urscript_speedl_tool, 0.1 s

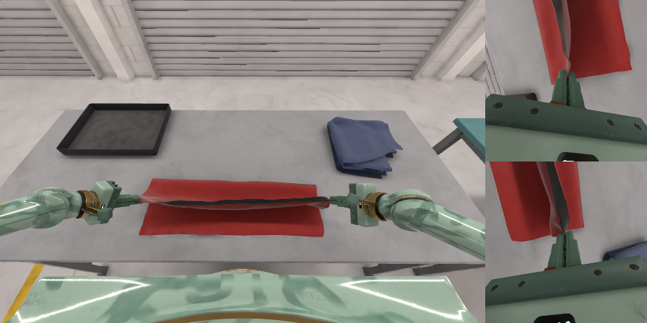R 295 565 252, -35 81 47, 0 -51 86, 3. L -346 566 255, 42 79 44, -43 60 -68, 2. Base. Head 0 54. Camera 1493, 0 81 58, 100 0 0

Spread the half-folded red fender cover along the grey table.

speedl(in_tool([-0.018, -0.102, 0.050, 0.06, 0.00, 0.02]), a=5) # right
rq_move(255) # right
speedl(in_tool([0.025, 0.100, 0.050, -0.08, 0.04, 0.10]), a=5) # left
rq_move(254) # left
set_base([0.000, 0.000, 0.00])
set_head([0.00, 0.00])
